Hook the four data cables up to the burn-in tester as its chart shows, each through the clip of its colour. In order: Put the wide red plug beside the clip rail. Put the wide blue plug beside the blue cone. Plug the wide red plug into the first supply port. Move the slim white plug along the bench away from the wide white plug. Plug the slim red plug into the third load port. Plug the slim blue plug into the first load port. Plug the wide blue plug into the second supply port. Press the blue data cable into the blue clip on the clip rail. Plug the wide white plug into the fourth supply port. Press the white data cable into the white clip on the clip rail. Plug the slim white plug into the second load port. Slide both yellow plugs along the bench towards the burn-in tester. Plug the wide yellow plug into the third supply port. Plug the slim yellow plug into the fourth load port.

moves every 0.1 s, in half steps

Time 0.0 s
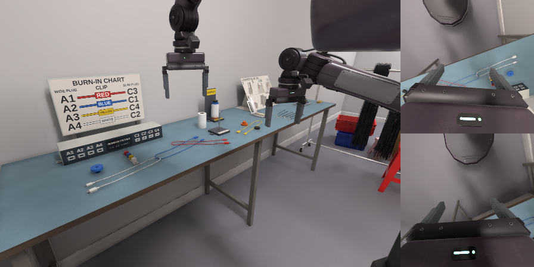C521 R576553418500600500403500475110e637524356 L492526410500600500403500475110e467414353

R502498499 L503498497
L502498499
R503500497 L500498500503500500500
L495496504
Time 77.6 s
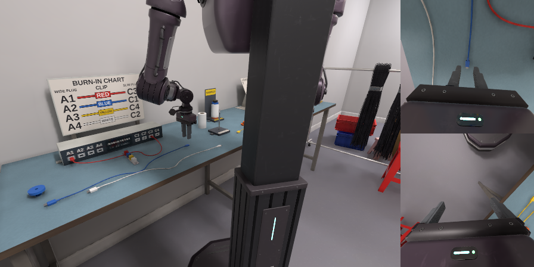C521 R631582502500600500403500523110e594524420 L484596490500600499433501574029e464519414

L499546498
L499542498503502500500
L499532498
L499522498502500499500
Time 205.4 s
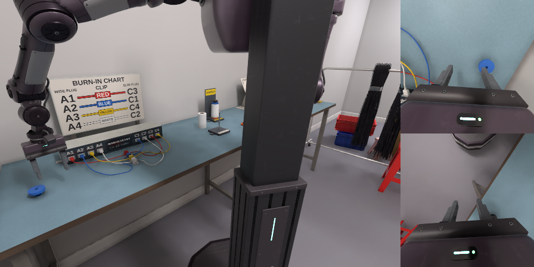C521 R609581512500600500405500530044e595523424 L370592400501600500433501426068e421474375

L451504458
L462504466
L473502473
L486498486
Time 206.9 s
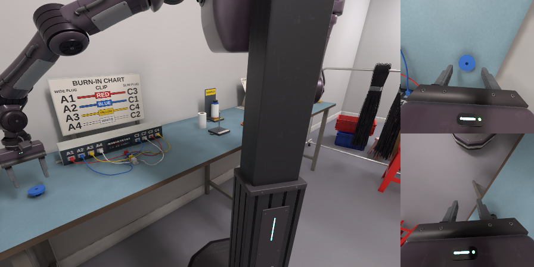C521 R609581512500600500405500530044e595523424 L360594393500600500434500425068e420480385

L504496499
hold
hold
L506514498
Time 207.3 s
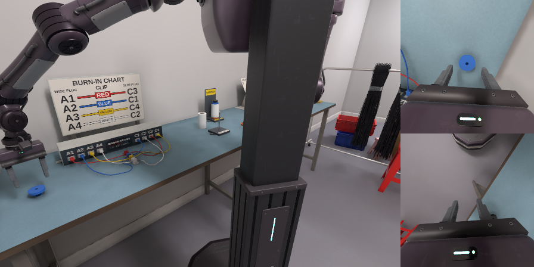C521 R609581512500600500405500530044e595523424 L360594393500600500434500425068e420480385

L507532497
L507536499
L504528499
L500520500501500502500
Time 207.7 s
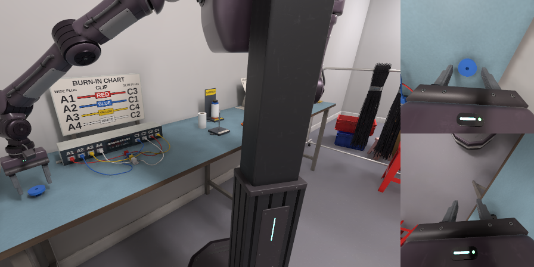C521 R609581512500600500405500530044e595523424 L360600392500600500434500425068e422487396

L497516500501500502500
L503512497e503506500
L507508497e499500493
hold
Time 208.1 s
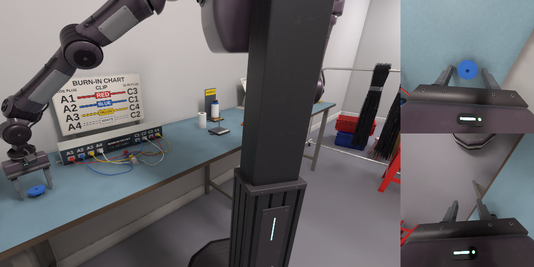C521 R609581512500600500405500530044e595524424 L360604393500600501434501425068e423489397

hold
hold
hold
L503496497500502500473
hold
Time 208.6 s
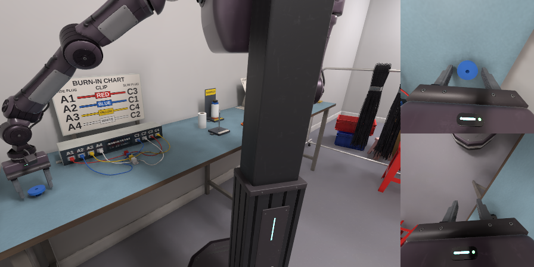C521 R609581512500600500405500530044e595523424 L360604392500600501433500425068e423489397

L504496499500500500500
hold
hold
hold
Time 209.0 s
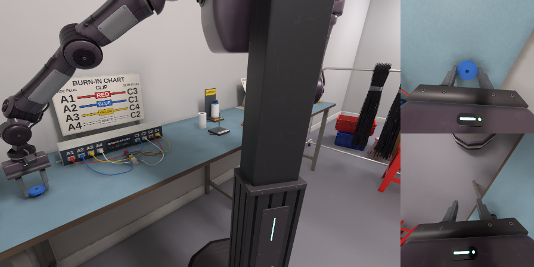C521 R609581512500600500405500530044e595523424 L360604393500600500433500425047e423489397

L506494495
L506480495500498500492e485472466
L504462499e479452445
L516460513500502500500
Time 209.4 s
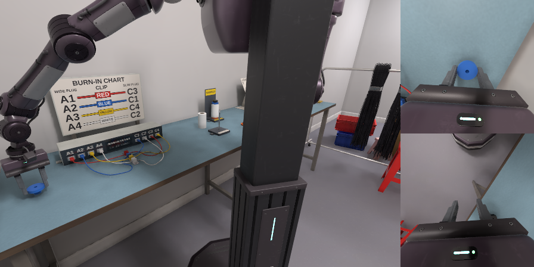C521 R609581512500600500405500530044e595524424 L361601392500600500434500425047e420483390

L534470529500502500500
L547478542
L557486552
L563494557
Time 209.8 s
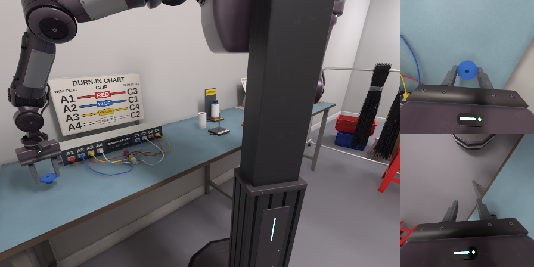C521 R609581512500600500405500530044e595524424 L369596401500600500433500425047e418472380

L563498557
L562498555
L561498554
L561498554
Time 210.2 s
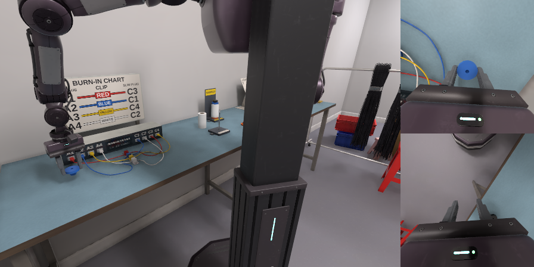C521 R609581512500600500405500530044e595524424 L382596414500600500434500425047e417469379

L562498555
L562498555
L560500552
L551506544
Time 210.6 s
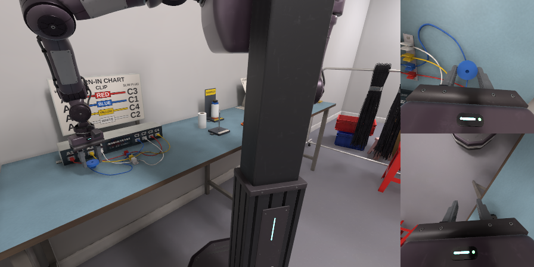C521 R609581512500600500405500530044e595524424 L395596426500600500434500425047e418472380

L533524528
L517534512
L507532502
L502522499
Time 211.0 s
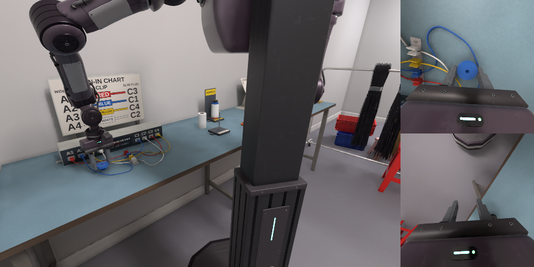C521 R609581512500600500405500530044e595524424 L400603430500600500434500425047e421480381

hold
L503500497
hold
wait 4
L500498500
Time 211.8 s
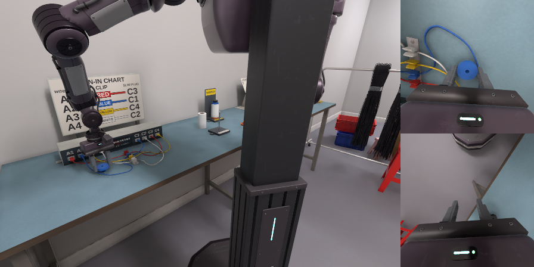C521 R609581512500600500405500530044e595524424 L400604430500600500433500425047e422482381

hold
hold
L502500499
L502502499
hold
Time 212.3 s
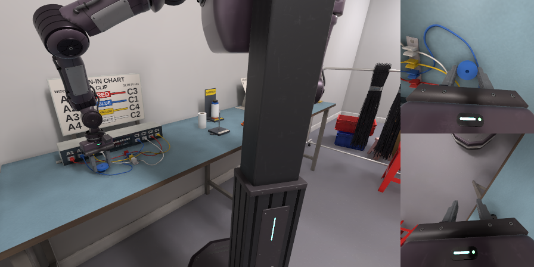C521 R609581512500600500405500530044e595523424 L400604430500600500433500425047e422482382

hold
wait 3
L502498499
hold
hold
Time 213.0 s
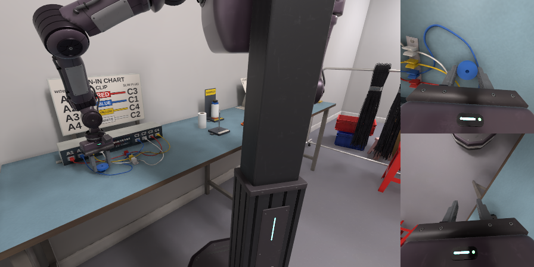C521 R609581512500600500405500530044e595524424 L400604430500600500433500425047e422482382

hold
L502498499500500500512
hold
hold
hold
